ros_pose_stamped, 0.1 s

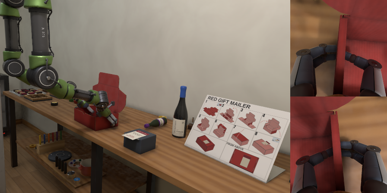R 519 -120 22, 58 0 -81, 1 -100 1, 5, tips 0 -12 127, 12 11 130, -12 11 130. L 513 130 21, 57 3 -82, 3 -100 -1, 6, tips 0 12 126, 12 -11 129, -12 -11 129. Base. Camera -256 -1222 463, 67 72 -19, 74 -67 7
right_pose: {position: {x: 0.5191, y: -0.1195, z: 0.0215}, orientation: {x: 0.952, y: 0.008, z: 0.306, w: 0.003}}
right_gripper: {position: 0.0054}
right_thumb: {thumb_x: 0.0000, thumb_y: -0.0115, thumb_z: 0.1271}
right_index: {index_x: 0.0115, index_y: 0.0110, index_z: 0.1299}
right_middle: {middle_x: -0.0115, middle_y: 0.0111, middle_z: 0.1298}
left_pose: {position: {x: 0.5126, y: 0.1304, z: 0.0210}, orientation: {x: -0.953, y: -0.015, z: -0.302, w: 0.009}}
left_gripper: {position: 0.0056}
left_thumb: {thumb_x: 0.0000, thumb_y: 0.0118, thumb_z: 0.1263}
left_index: {index_x: 0.0115, index_y: -0.0109, index_z: 0.1288}
left_middle: {middle_x: -0.0115, middle_y: -0.0110, middle_z: 0.1291}
base: {forward: 0.0000, left: 0.0000, turn_left: 0.000}

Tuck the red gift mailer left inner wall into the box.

right_pose: {position: {x: 0.5183, y: -0.1188, z: 0.0158}, orientation: {x: 0.948, y: 0.010, z: 0.319, w: 0.000}}
right_gripper: {position: 0.0000}
right_thumb: {thumb_x: 0.0000, thumb_y: -0.0087, thumb_z: 0.1259}
right_index: {index_x: 0.0115, index_y: 0.0071, index_z: 0.1282}
right_middle: {middle_x: -0.0115, middle_y: 0.0073, middle_z: 0.1282}
left_pose: {position: {x: 0.5123, y: 0.1295, z: 0.0062}, orientation: {x: -0.949, y: -0.013, z: -0.315, w: 0.006}}
left_gripper: {position: 0.0000}
left_thumb: {thumb_x: 0.0000, thumb_y: 0.0106, thumb_z: 0.1259}
left_index: {index_x: 0.0115, index_y: -0.0088, index_z: 0.1284}
left_middle: {middle_x: -0.0115, middle_y: -0.0078, middle_z: 0.1284}
